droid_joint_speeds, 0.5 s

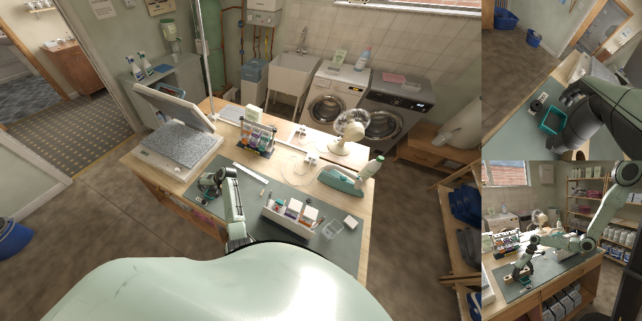R joints -42 16 79 31 -73 -57, 411 450 64, 0 0 -100, -10 100 0, 83, tips 19 5 149, 30 107 150, 9 107 150, -13 48 80. Torso joints 830. Base. Camera 95 40 944, 54 33 -78, 53 -85 0

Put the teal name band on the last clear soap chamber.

[-0.01, 0.01, -0.15, 0.01, 0.11, -0.08, 0.39, 0.000, 0.011, 0.000, 0.000, -0.019, 0.000, 0.000, -0.016, 0.000, 0.000, 0.000, 0.000, 0.000, 0.000, 0.000, 0.000]
